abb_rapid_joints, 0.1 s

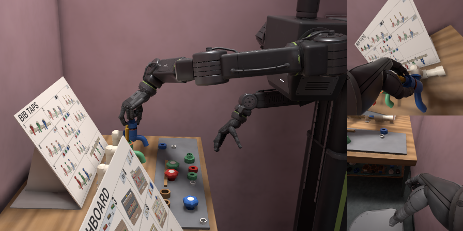R joints -54 3 10 136 24 -55 31, 207 -199 -25, -3 54 -84, 84 -44 -31, 81, tips 13 -10 103, 18 89 104, 3 90 105, -11 90 102, -24 88 86. L joints 82 -7 -101 63 50 -81 100, 585 -91 127, 0 0 -100, -93 -37 0, 28, tips 12 -18 104, 20 -59 105, 4 -60 105, -8 -34 53, -18 -33 48. Torso joints 758. Camera 573 1100 570, -10 -94 -33, -99 10 3
T_ROB_R: MoveAbsJ [-54.1,2.5,9.8,136.0,24.0,-54.9,30.6], vmax, fine, tool0;
T_ROB_R: g_MoveTo 80.6;
T_ROB_R: Set_thumb [12.6,-10.4,103.3];
T_ROB_R: Set_index [17.7,89.0,104.3];
T_ROB_R: Set_middle [3.3,89.6,105.3];
T_ROB_R: Set_ring [-10.5,89.9,102.2];
T_ROB_R: Set_little [-23.7,87.8,85.8];
T_ROB_L: MoveAbsJ [81.9,-7.0,-101.4,62.6,49.9,-81.1,99.9], vmax, fine, tool0;
T_ROB_L: g_MoveTo 28.3;
T_ROB_L: Set_thumb [12.3,-18.4,104.2];
T_ROB_L: Set_index [19.8,-58.9,105.0];
T_ROB_L: Set_middle [4.5,-59.6,104.8];
T_ROB_L: Set_ring [-8.1,-34.0,52.6];
T_ROB_L: Set_little [-17.7,-32.8,48.3];
Set_torso [757.9];

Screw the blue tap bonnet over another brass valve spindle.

T_ROB_R: MoveAbsJ [-54.0,2.5,9.8,136.0,24.0,-54.9,30.6], vmax, fine, tool0;
T_ROB_L: MoveAbsJ [82.1,-6.2,-101.5,63.6,49.8,-80.0,98.6], vmax, fine, tool0;
T_ROB_L: g_MoveTo 13.6;
T_ROB_L: Set_thumb [14.3,-39.5,98.3];
T_ROB_L: Set_index [19.0,-46.9,102.2];
T_ROB_L: Set_middle [5.3,-48.8,101.9];
T_ROB_L: Set_ring [-8.1,-34.0,50.6];
T_ROB_L: Set_little [-16.7,-32.8,46.9];
